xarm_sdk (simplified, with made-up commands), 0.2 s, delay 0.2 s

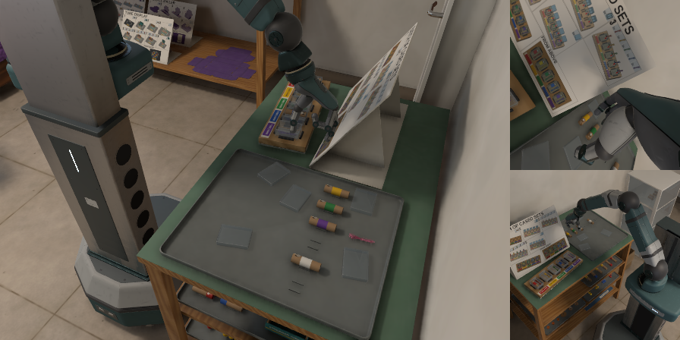R 22 -620 148, -22 11 -97, 24 -96 -16, 45, tips 15 6 124, 15 88 125, 6 44 74. Base. Camera -688 -804 694, 67 31 -68, 42 -91 0
arm.set_servo_cartesian([21.8, -619.6, 148.4, -170.5, 10.8, 16.2])
arm.set_gripper_position(395)
arm.move_thumb(15.0, 5.9, 124.2)
arm.move_index(15.2, 87.5, 125.0)
arm.move_middle(6.3, 43.5, 74.1)
base.move(0.0, 0.0, 0.0)

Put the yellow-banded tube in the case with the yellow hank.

arm.set_servo_cartesian([-3.0, -690.7, 79.9, -179.7, 4.9, 0.8])
arm.move_thumb(14.1, 5.8, 124.2)
arm.move_index(15.3, 87.7, 125.0)
arm.move_middle(6.3, 43.6, 73.8)
